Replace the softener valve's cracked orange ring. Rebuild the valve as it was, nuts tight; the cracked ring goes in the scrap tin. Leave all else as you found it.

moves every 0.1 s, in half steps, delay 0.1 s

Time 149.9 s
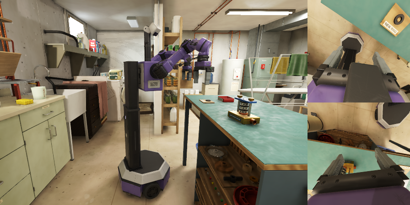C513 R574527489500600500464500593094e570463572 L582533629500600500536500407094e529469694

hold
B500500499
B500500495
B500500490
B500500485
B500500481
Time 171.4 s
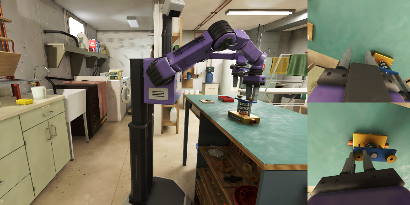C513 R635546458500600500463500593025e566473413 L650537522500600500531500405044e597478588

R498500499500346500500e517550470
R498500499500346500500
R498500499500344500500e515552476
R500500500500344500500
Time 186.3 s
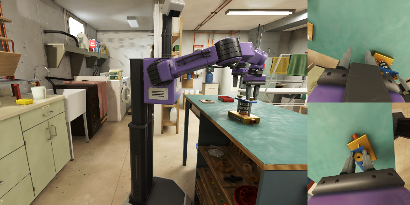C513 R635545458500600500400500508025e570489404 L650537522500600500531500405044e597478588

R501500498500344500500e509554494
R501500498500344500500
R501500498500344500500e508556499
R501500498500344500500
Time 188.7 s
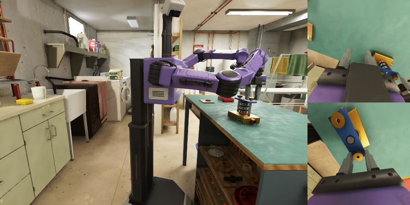C513 R635545458500600500597500476037e574518407 L650537522500600500531500405044e598478588

R498498499500654500500e494452481
R500500497500656500500
R500500500501656498500e495452489
R500500500501656498500
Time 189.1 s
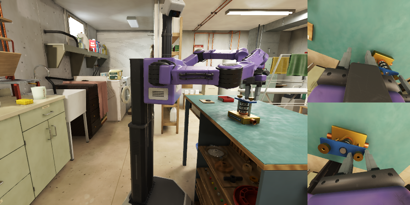C513 R635545458499600500543500410037e574510404 L650537522500600500531500405044e597478588

R499498502500656500500e495454496
R500498500500656500500
R500498500500656500500e494452501
R500500497500656500500
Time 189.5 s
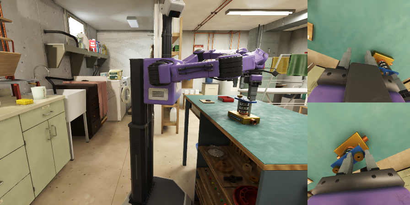C513 R635545458500600500456500410037e573501403 L650537522500600500531500405044e597478588

R498500499500656500500e492450504
R498500499500656500500
R500498500500654500500e491454509
R500498500500654500500
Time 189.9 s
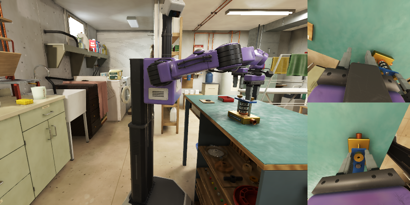C513 R635545458500600500402500478037e571493403 L650537522500600500531500405044e597478588

R500498500500656500500e491456513
R500500500500656500500
R500500500500656500500
R500498500500656500500e488450523
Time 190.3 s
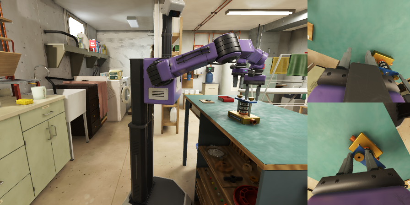C513 R635545458500600500422500562037e569485405 L650537522500600500531500405044e597478588

R500498500500656500500
R500498500500656500500e487456528
R500500500500656500500
R500500500500656500500e486456537
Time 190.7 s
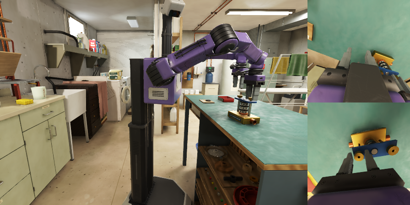C513 R635545458500600500500500600037e567476410 L650537522500600500531500405044e597478588

R498500499500656500500
R498498499500654500500e485460541
R500498500500650500500
R501498498500638500500
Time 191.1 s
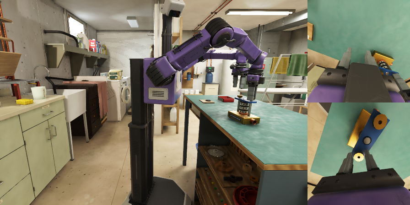C513 R635545458500600500578500562037e565469417 L650537522500600500531500405044e597478588

R501498498500596500500
R501500498500552500463
R500500500
Re501502496
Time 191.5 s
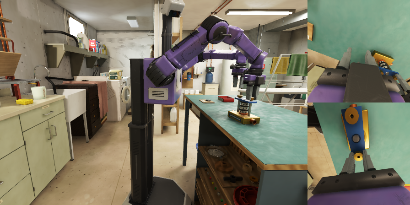C513 R635545458500600500599500514025e563465423 L650537522500600500531500405044e597478588

hold
R500500500500498500500
R501500498500492500500
R501500498500478500500
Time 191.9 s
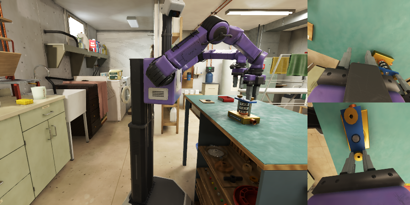C513 R635545458500600500599500514025e563465422 L650537522500600500531500405044e597478588

R501500498500438500500
R500500500500396500500e508524464
R500500500500362500500
R500500500500350500500e515542449
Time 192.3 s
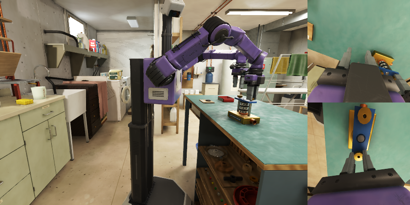C513 R635545458500600500587500550025e564466420 L650537522500600500531500405044e597478588

R500500500500346500500
R498500499500344500500
R498500499500344500500e514548461
R498500499500344500500
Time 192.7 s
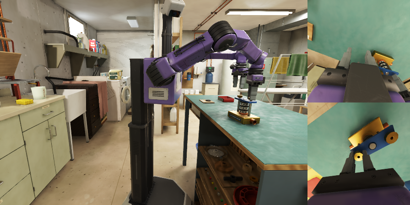C513 R635545458500600500516500599025e566473412 L650537522500600500531500405044e597478588

R500500497502344501500e513554468
R500500497500344500500
R500500497500344500500e513554475
R500500497500344500500
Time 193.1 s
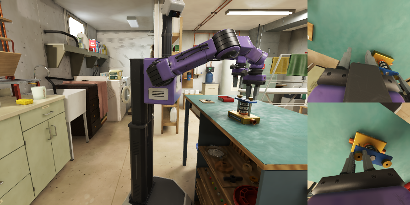C513 R635545458500600500433500574025e569481407 L650537523500600500531500405044e597478588

R500500497500344500500e511552481
R500500497500344500500
R500500497500344500500e511554488
R501500496500344500500
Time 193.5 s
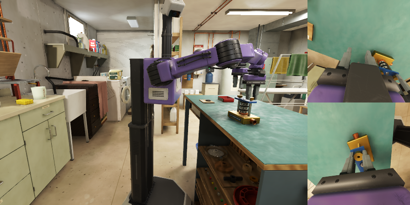C513 R635545458500600500400500494025e570490404 L650537523500600500531500405044e597478588

R501500496500344500500e509554491
R501500496500344500500
R502500497500344500500e510552503
R502500497500344500500
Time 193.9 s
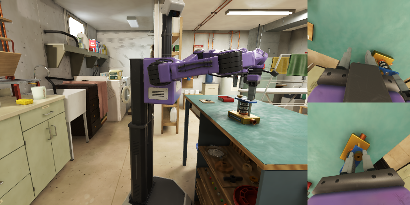C513 R634545458500600500443500418025e572498402 L650537523500600500531500405044e597478588

R502500497500344500500e508554506
R502500497500344500500
R502500497500344500500e507554510 Le499498502
R501500498500344500500
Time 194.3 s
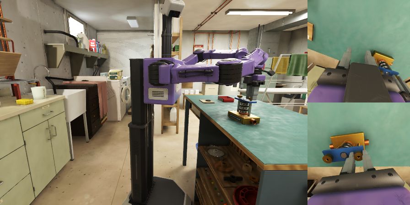C513 R634545458500600500528500404025e573506403 L650537523500600500531500405044e597478588

R501498498500344500500e506552516
R501498498500346500500
R501496498500350500500e507550525
R500494500500362500500
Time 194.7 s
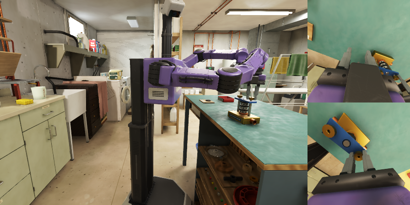C513 R635545458500600500592500461025e574515405 L650537522500600500531500405044e597478588

R500494500500402500500
hold
hold
R499500502500496500500
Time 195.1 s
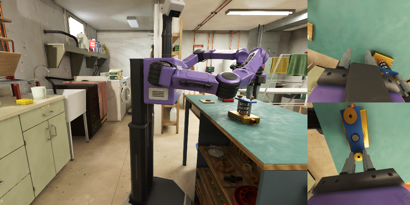C513 R635544458500600500599500513025e575520408 L650537522500600500531500405044e597478588

hold
hold
R498482496500504500500 L493500483500506500500
R494466488500516500500 L482500463500514500500
R482464460500552500500 L468498428500530500500
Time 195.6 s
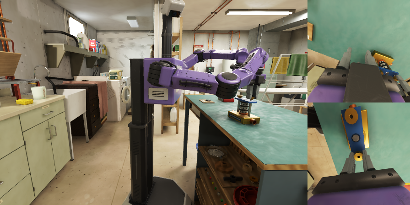C513 R635544458500600500599500514025e575520408 L650537522500600500530500405044e598478588

R467476429500592500500e466456421 L455498398500542500500
R456498404500624500500e446464397 L446498377500550500500
R449518392500638500500e432474392 L440498368500552500500
R448540391502642501500e426486397 L440498368500554500500
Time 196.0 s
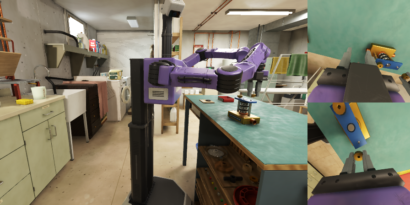C513 R631539449501600500596499472025e570513397 L644537508500600500510500401044e601475580

R450556395502640501500e420500406 L444498376498552499500
R454578403502628501500e421514418 L453500397498544499500
R459596414499612502500e428532436 L464500423498532499500
R470614436499584502500 L480500456
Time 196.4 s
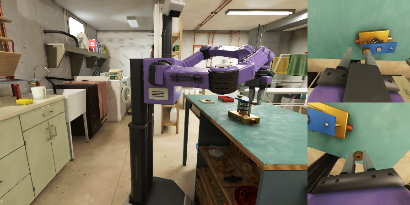C513 R623547431501600500547500412025e558512381 L634537487500600500481500402044e605473565

R479624460499556502500 L491500481499508502500
R490620480500530500500
R495604494e484554498
R498576499
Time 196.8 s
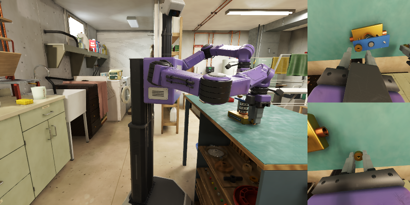C513 R618567422499600500509500400025e550520375 L632537481500600500473500404044e606472561

R498550499
R500526500
hold
hold
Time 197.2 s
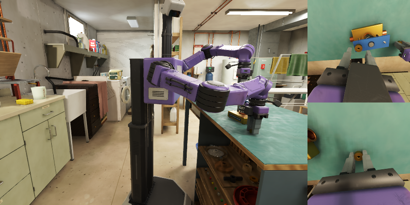C513 R618577422500600500507500400025e548526376 L632537481500600500473500404044e606473561

L500500500
hold
hold
L500510500500512500497
L502522501500522500500
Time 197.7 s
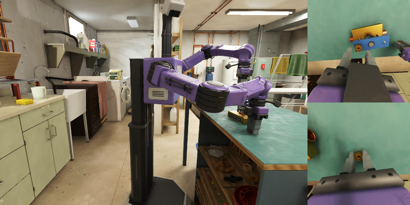C513 R618578422500600500507500400025e548526376 L632537481500600500473500404044e606473561

L502536501500524500500
L503544500501518498500
L501542498
L500532500
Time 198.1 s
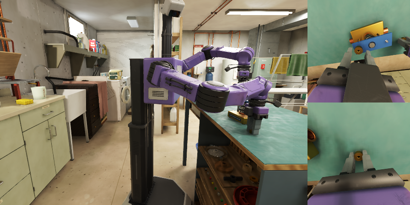C513 R618578422500600500507500400025e548526376 L632542481500600500462500407041e607475561

L500518500
hold
hold
hold
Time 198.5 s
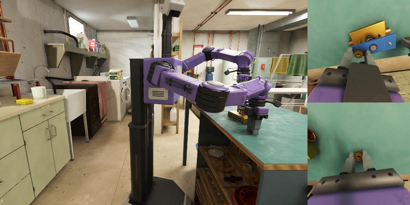C513 R618578422500600500507500400025e548526376 L632546481500600501461501408041e608476560

hold
R500502500500500500519 L500500500499500502460
hold
R500500500
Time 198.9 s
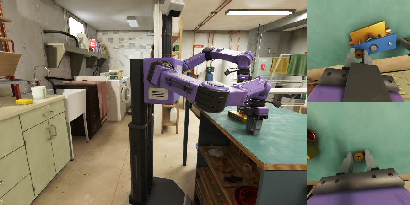C513 R618578422500600500507500400044e548526376 L632546481500600500461500408026e608476560

hold
R500490500 L500500500498498499500
R500474500 L500500500498490499500
R500444500500506500500 L500500500500462500500
R501410498500516500503e506454495 L499500502500416500500
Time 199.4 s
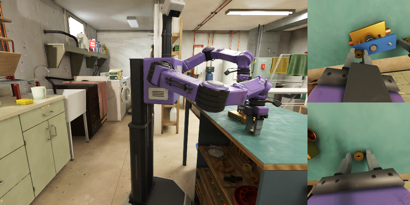C513 R618577422500600500507500400044e548525375 L632546481500600500462500407026e608476561

R499392494500544500510e506440495 L499500502500376500500
R497390490500580500500e505426494 L497500500500354500500
R495402486499610502508e497422493 L498500499500346500500e498498499
R493416485499628502500e495426494 L498500499499344502500
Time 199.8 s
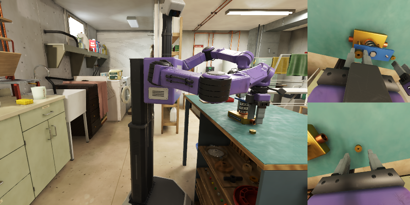C513 R618561422500600500486500401054e549516374 L632546482500600500519500402025e608476561

R496426485500634500508 L498500499499344502500
R496434485500636500500 L498500499499344502500
R496440485500628500506e484434498 L498500499499344502500
R495446486502616501500e487446501 L498500499500344500500
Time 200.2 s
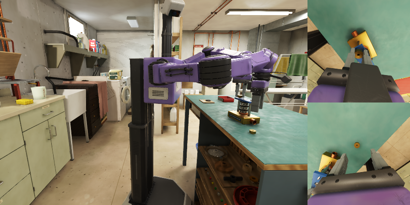C513 R617548419500600500423500436070e548504373 L632546482500600500589500453025e608476561

R495462489502586501500 L500500497500344500500
R497478493500552500500 L500500497500344500500
R500492497 L501500498499344502500
L501500498499342502500
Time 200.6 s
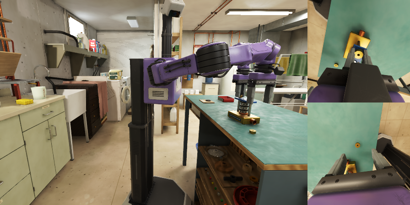C513 R617541417500600500401500486076e546496373 L632546482500600500592500540025e607476561

L501500498499342502500
L501500498499344502500
L501500498499344502500
L503500500499344502500
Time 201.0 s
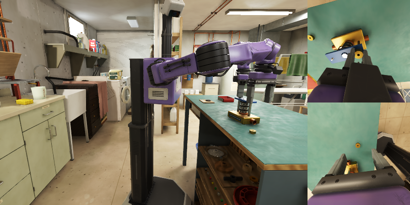C513 R617540417500600500401500489076e546496373 L632546482500600500526500597025e607476561

L503500500500344500500
L503500500500344500500
L502500501500344500500e496494499
L502500501500342500500
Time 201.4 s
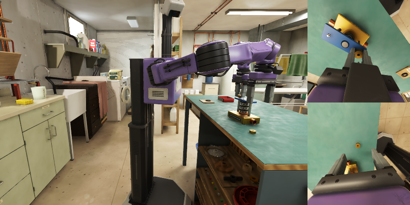C513 R617540417500600500401500489076e546496373 L632546481500600500441500581025e608476560

L502500501500344500500
L502500501500350500500
L502500501500378500500
L502500501500424500500
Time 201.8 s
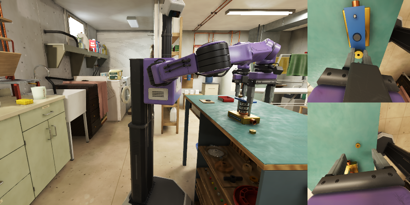C513 R617541417500600500401500489076e546496373 L632546481500600500400500505025e607475560

hold
hold
hold
hold
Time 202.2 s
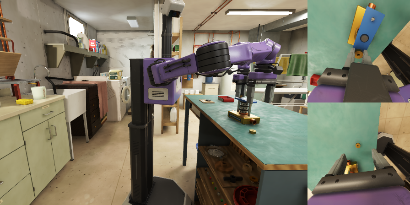C513 R617540417500600500401500489076e546496373 L632546481500600500404500472025e607475560

L499500502500506500512
L499500502500520500500
L499500502500562500500
L500500500498606499500
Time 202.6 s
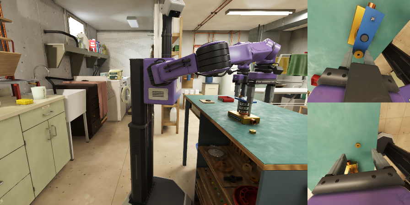C513 R617541417500600500401500489076e546496373 L632546482500600500403500475037e607475560

L500500500498638499500
L500500500500650500500
L500500500501654498500
L500500500501656498500
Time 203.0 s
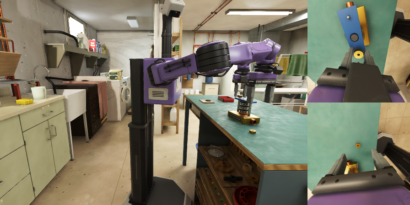C513 R617541417500600500401500489076e546496373 L632546482500600499409500541037e607476561

L500500500500656500500
L500500500500656500500
L500500500500656500500
L500500500498656499500
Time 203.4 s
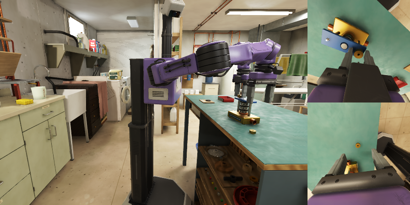C513 R617541417500600500401500489076e546496373 L632546481500600500475500597037e607476560

L500500500498656499500
L500500500500656500500
L500500500500656500500
L500500500500656500500
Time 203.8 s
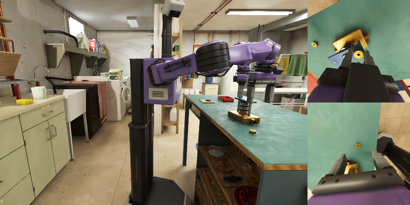C513 R617541417500600500401500489076e546496373 L632546481500600500560500580037e607476561

L500500500500656500500
L499498502500656500500
L499498502500656500500
L500500500500656500500
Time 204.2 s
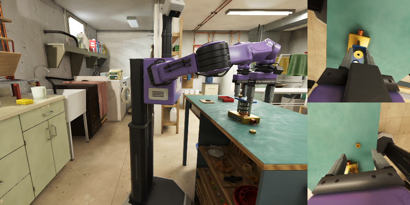C513 R617541417500600500401500489076e546496373 L632546481500600500600500503037e608476560

L500500500500656500500
L500500500500656500500
L500500500500656500500
L500500500500656500500
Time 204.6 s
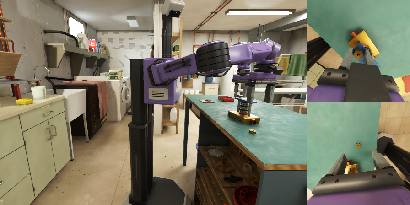C513 R617541417500600500401500489076e546496373 L632546482500600500565500424037e608476560

L500500500500654500500
L500500500500642500500
L500500500500600500500
L500500500500552500463
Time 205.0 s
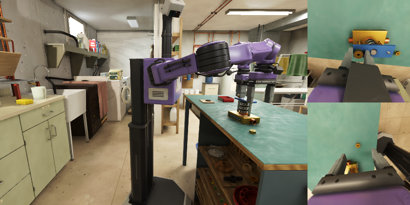C513 R617541417500600500401500489076e546496373 L632546481500600500483500401037e608477561

L500500500500512500500
L499500502500484500500
L499500502500440500500
L499500502500394500500
